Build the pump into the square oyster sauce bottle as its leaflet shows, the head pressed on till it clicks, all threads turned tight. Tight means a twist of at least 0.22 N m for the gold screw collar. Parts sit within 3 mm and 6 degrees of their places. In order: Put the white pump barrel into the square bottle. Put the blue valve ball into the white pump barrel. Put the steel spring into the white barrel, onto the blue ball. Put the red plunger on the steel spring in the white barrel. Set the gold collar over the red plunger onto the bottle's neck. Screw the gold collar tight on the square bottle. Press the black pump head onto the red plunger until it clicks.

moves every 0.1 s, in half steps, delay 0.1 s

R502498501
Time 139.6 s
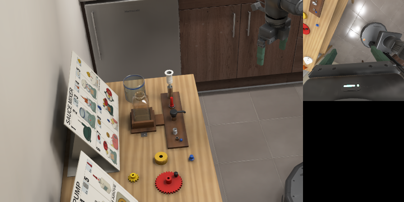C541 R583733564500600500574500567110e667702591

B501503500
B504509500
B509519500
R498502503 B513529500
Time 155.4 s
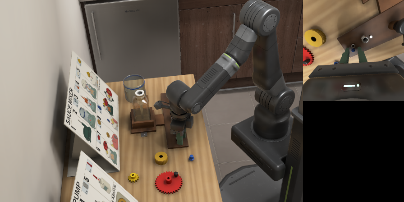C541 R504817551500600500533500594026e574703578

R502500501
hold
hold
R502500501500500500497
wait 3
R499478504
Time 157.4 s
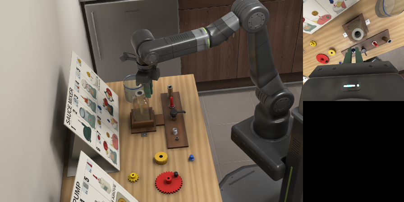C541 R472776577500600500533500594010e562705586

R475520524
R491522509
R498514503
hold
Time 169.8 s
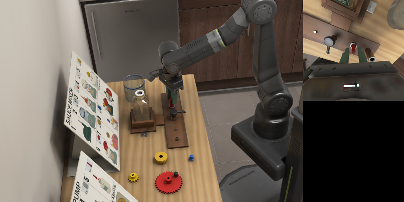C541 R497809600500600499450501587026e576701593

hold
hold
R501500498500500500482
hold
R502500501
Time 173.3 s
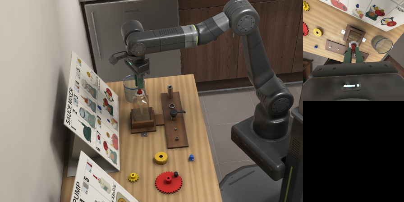C541 R467774582500600499450501587011e560706586

hold
R502500501
R502500501
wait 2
R502498501500500500513
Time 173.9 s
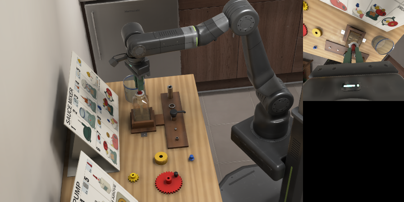C541 R467775582500600499450501587011e559706586

hold
hold
hold
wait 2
R503476500500498500537
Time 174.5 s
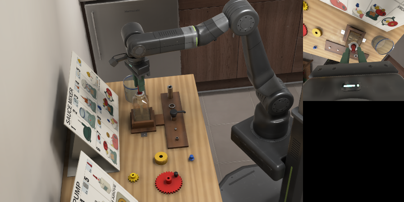C541 R467775582500600499450501587024e559706586

R503450500500496500500
R505426494500484500500
R508416481500472500500
R518422458500464500500
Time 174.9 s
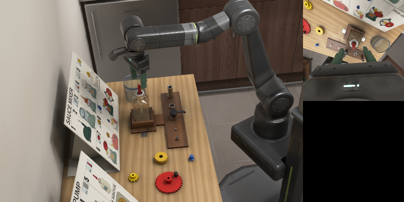C541 R468763581500600499443501582061e560706586

R524438436500464500500
R529462419500464500500
R533484410500462500500
R534508409500462500500
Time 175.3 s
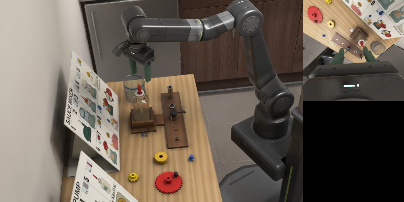C541 R472752569500600500426500567061e562706583

R533526410500462500500
R530546418498462499500
R528558424498462499500
R525570434499464502500
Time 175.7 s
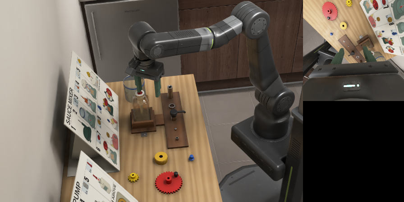C541 R479759548501600500408501540061e567705577

R521578444499464502500
R518584454498462499500
R514590461498462499500
R512594469500464500500
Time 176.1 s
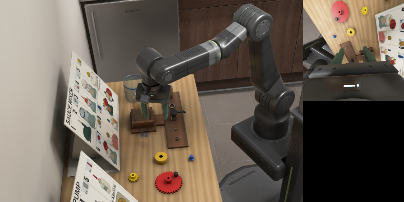C541 R483774537501600500401501517061e567706574

R511596478499464502500
R506596485499464502500
R504592491500466500500
R504574495500474500500
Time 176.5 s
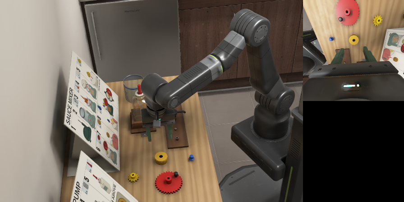C541 R485795531500600500401500489061e564708569

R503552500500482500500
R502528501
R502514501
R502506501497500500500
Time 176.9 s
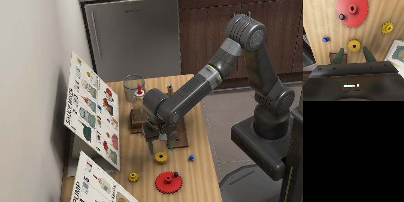C541 R485807530501600501403501475061e561710566

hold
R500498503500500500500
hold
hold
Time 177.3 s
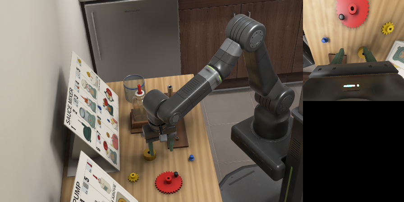C541 R485808530500600500403500475061e561710566

R493516507
R486534509
R489544509
R496540505
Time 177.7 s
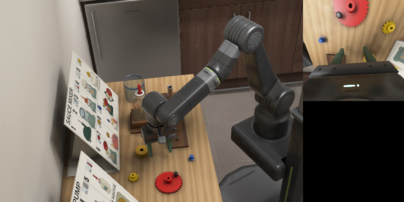C541 R483811531501600500403501475061e558711565

R500528503
R502514501
hold
R502500501
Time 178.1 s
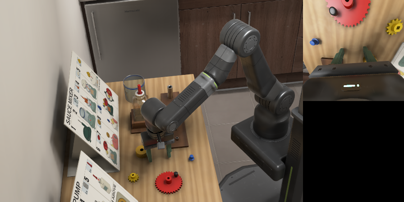C541 R483818531501600500403501475061e556713564

hold
hold
R500474503
R498448503
R485432511
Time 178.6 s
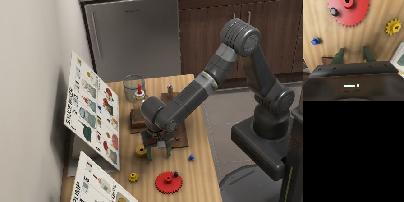C541 R483815531501600500403501475061e556712564

R469434519
R448454531
R435478539
R441506534
